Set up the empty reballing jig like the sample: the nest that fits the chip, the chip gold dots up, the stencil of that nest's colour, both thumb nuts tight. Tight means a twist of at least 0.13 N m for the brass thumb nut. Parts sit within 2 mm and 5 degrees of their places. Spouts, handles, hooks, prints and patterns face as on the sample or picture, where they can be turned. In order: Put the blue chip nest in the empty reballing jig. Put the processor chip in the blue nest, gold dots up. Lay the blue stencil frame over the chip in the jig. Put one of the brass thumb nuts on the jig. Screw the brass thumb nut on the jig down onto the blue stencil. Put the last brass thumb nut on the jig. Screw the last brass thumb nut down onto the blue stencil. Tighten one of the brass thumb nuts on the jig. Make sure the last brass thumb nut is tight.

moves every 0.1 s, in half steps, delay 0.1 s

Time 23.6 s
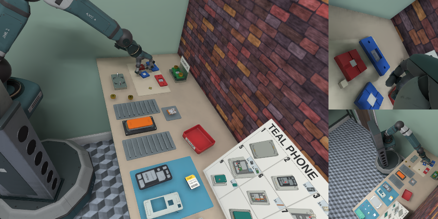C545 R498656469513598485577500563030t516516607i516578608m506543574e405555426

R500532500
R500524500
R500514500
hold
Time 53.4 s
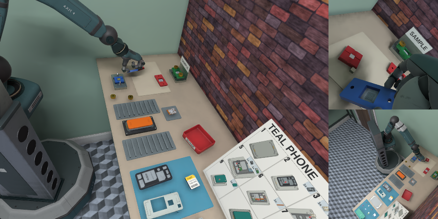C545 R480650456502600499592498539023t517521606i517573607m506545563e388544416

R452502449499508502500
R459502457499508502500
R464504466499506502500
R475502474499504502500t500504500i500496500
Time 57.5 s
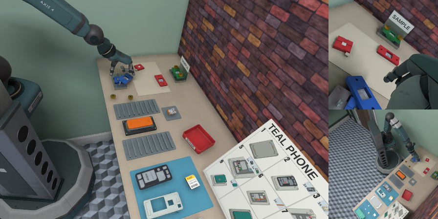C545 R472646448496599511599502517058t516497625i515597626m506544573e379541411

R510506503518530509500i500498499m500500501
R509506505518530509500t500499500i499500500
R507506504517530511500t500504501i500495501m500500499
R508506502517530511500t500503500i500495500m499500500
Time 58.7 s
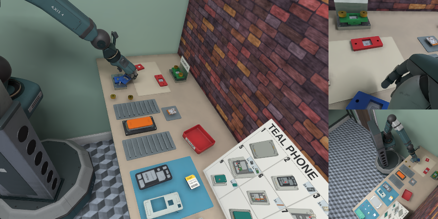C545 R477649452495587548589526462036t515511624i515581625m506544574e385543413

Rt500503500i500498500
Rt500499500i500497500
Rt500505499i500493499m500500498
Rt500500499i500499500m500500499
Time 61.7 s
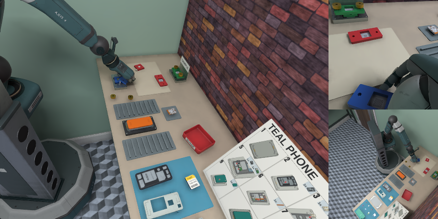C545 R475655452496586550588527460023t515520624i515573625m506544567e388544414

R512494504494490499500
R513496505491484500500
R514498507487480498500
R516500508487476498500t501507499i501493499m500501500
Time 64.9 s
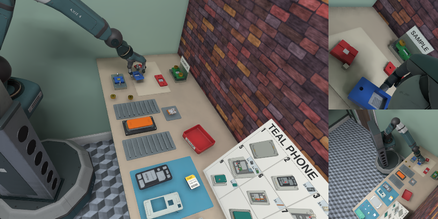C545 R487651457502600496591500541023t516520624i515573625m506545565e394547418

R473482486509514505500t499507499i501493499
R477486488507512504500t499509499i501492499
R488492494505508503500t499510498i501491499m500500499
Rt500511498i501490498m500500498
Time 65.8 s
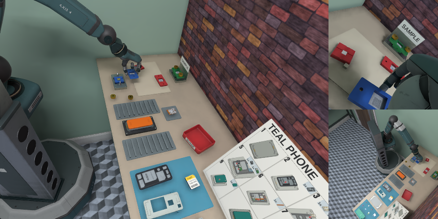C545 R482648455499600502595500533023t514521624i515573625m506545563e388544415

R463496488503502499500
R455496486
R452494484502502501500
R455496486502502501500
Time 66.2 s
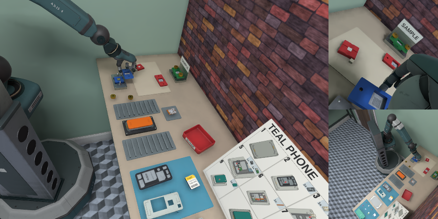C545 R474647452500600503595499532023t514521624i516573625m506545563e380541413

R463496488503502499500
R472498493
R486498497t503512498
hold
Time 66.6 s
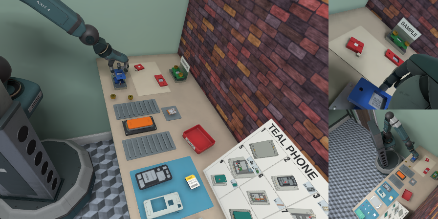C545 R466646450500600504595498530023t514521624i516573625m506545563e375540411

R500500500
hold
hold
R500502500499498502500
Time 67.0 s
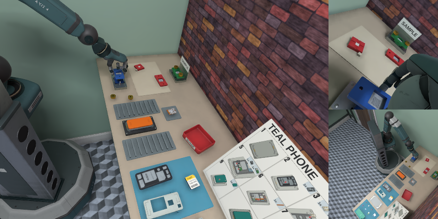C545 R466646450500600504595499530023t516521625i516573625m506545563e375540411

R501504498497498501500
R501508498497498501500
R500510500497498501500
R500514500t500512498
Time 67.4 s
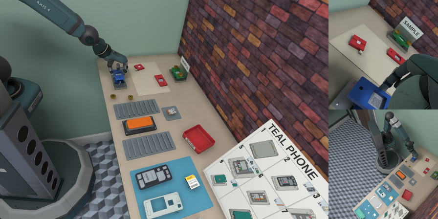C545 R466648450499600502595500532023t516521625i516573625m506545563e376540411

R500516500
R500516500
R498518499
R499516497
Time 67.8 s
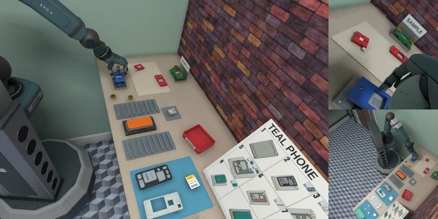C545 R466652450499600502595500532023t516521625i516573625m506545563e379541412

R501514498
hold
R500504500
hold
hold
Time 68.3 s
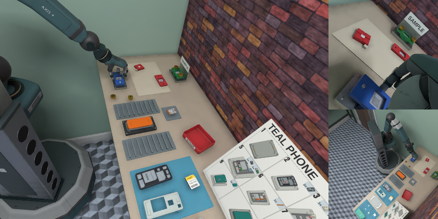C545 R466653449499600502595500532023t516521625i516573625m506545563e380541413

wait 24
R502502501
R502500501
R504500502
hold
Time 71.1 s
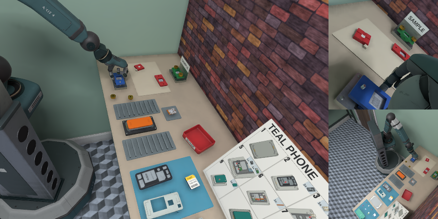C545 R467653450499600502595500532023t516521625i516572625m506545563e380541413

hold
R500500500
R498500499
hold
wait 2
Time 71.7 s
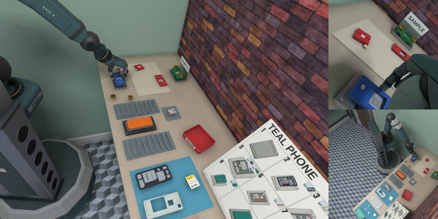C545 R467653449499600502595500532023t516521625i516572625m506545563e380541413

R500502500t500506499i500494499
Rt501500500i500499500
Rt500498500i500502500
Rt500496500i500504500
Rt499491500i500509500m500499503
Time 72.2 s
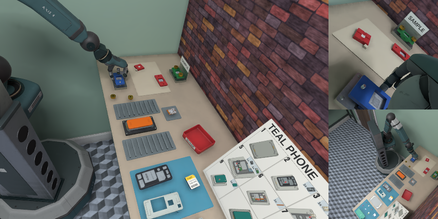C545 R467654449499600502595500532026t516519625i515574626m506545563e380541413

Rt500493500m500500506
Ri500504500m500498507
Rt500499500m500500506
R500490500m500500505
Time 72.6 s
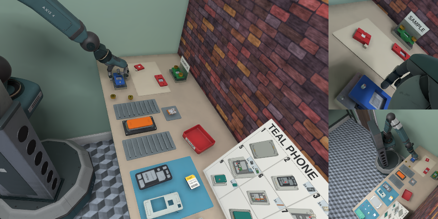C545 R467654449499600502595500532036t515512625i515582626m506543569e380541413

R500474500t500501500
R500460500m500500502
R498452499m500500501
R498460499m500500501
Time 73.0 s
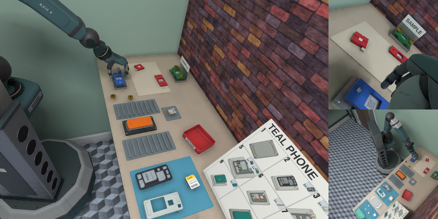C545 R466648449499600502595500532035t515512625i515581626m506543573e375540411

R500480500
hold
hold
hold
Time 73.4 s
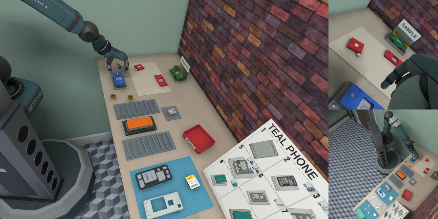C545 R466644449499600502595500532035t515512625i515581626m506544574e373540410

R499500488498500499500
R498500474496500498500t500504500i500496500m500500499
R495500457493500496500i500495500m500500501
R495502444491498495500t500504500i500495500m500500501
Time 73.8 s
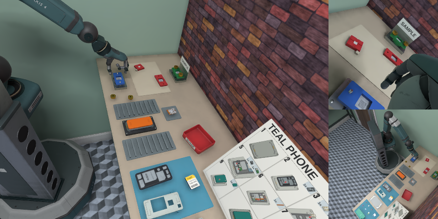C545 R466644446500600500595500532033t515514625i515579626m506544574e372540409

R493504434488500496500t500504500i500495500
R493504429488500496500t500504500i500495500
R493504431488500496500t500504500
R494506436488500496500t500504499i500496499m500500499
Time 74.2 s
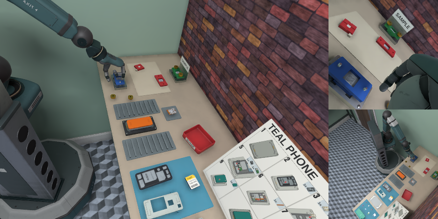C545 R465644432504600493594499533025t516518625i515573626m506543575e368539407

R495518448492500498500i500499500
R498526461494500499500
R498530477496500500500t499500500
R498528490
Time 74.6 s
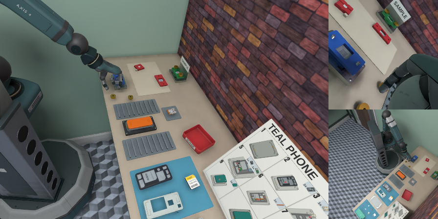C545 R464648422505599487595500533021t516522624i515572626m506543574e369539406

R499518497
hold
hold
hold
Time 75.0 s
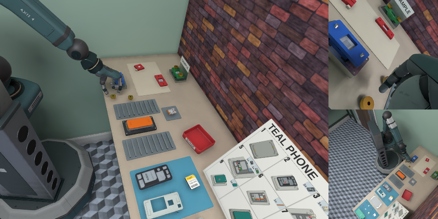C545 R464652422505599486595500533021t515521624i515572626m506543574e371539407

R502514501
R502528501
R500530500
R498524499
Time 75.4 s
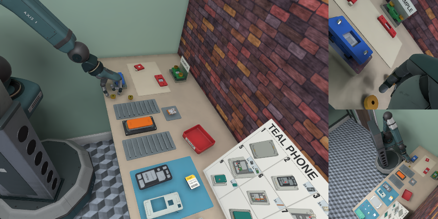C545 R464655422505599486595500533021t515521624i515572626m506543574e373540407

R500514500
hold
hold
Rt500504500i500494500
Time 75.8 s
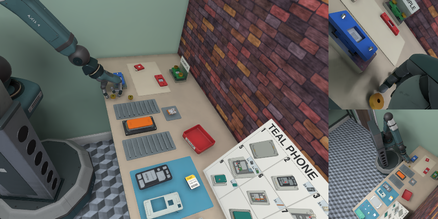C545 R464658422505599486595500533021t515521624i515572626m506543574e376540407

hold
Rt500504500i500494500
Rt500504500i500494499
Ri500494500
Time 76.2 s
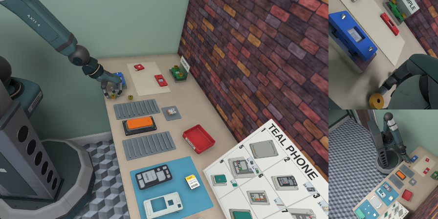C545 R464658422505599486595500533014t515526624i516565626m506543574e376540407

Rt500503500i500495500
Rt500501500i500498500
Rt501507499i501494498m500500499
Rt501512497i501490496m500500497
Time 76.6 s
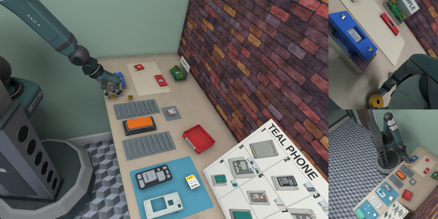C545 R464658422505599486595500533012t515526624i516563626m506543574e376540407

Rt501513497i502489496
Rt501515496i502487496m500500497
Rm500500497
Rm500500497
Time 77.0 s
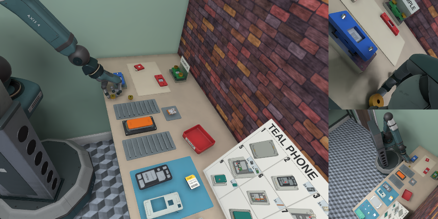C545 R464658422505599486595500533010t515528624i516562625m506544570e376540407

Rt501513497m500500497
hold
R500498500m500500497
R500486500
R500472500
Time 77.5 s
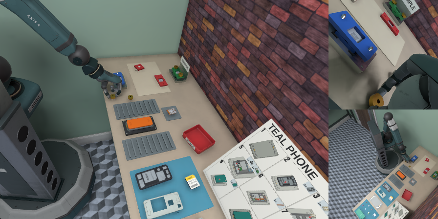C545 R464657422505599486595500533010t515528624i516562625m506544566e375540407

R499454502m500500497
R500440509500498500500
R501444538500490500500
R500456570500482500500m500501499
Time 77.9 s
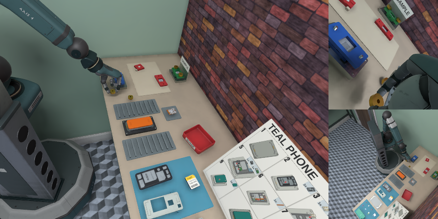C545 R464647423505599486594500534010t515528624i516562625m507544563e367539406

R502476593500476500500
R500492601500476500500
R500500597500478500500
R498502587501480498500
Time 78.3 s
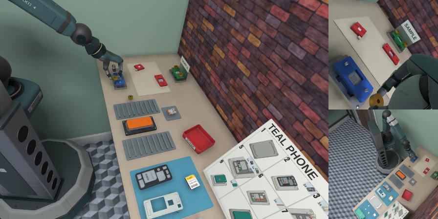C545 R464643442507599487587500549010t515528624i516562625m507545563e369539408

R498504575501484498500
R498508562502488501500
R499514542500492500500
R498518521
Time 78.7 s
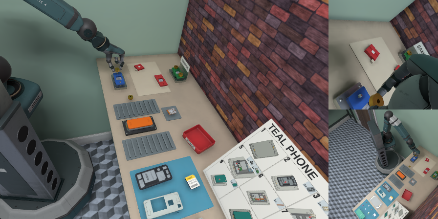C545 R464644456509599488581500559010t515528624i516562625m507545563e374540412

R497514510500498500500
hold
R499500502
hold
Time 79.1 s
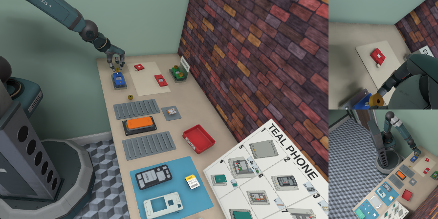C545 R464646458509599488580500560010t515528624i516562625m507545563e375540413

R500500500501500498500
R500506500
R500510500503502499500
R500514500
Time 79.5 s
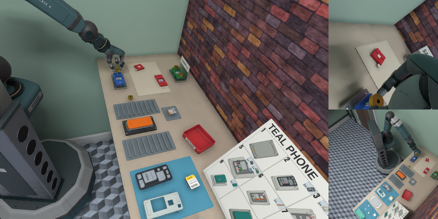C545 R464647458510599489580498560010t515528624i516562625m507545563e376540413

R498514499
R500510500
R500504500
hold
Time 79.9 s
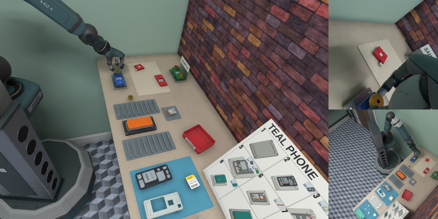C545 R464649458510599490581498559010t515528624i516562625m507545563e377541413

hold
R501500498506510505500
R504500497512522511500
R504500497516528513500
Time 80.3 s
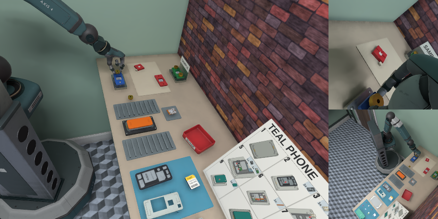C545 R464649458505600493585499553010t515528624i516563625m507545563e377541413

R502500496515526510500
R502500496509516505500
Rt500509498i501491498
Rt500506499i500494499
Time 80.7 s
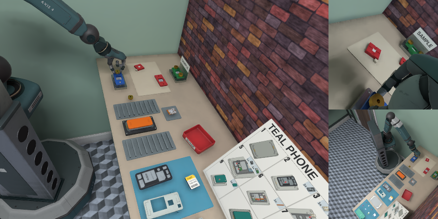C545 R464649457500600500591500542010t515528624i516563625m507545563e378541413

R500500500500500500500m500500501
Ri501493498m500500502
hold
Rt500505499i501494499m500500501
Rt500502500i500498500m500500499
Rt500499500i499501500
Rt500497500i499503500
Rt500495500i500505500
Rt500489499i500514499m500500502
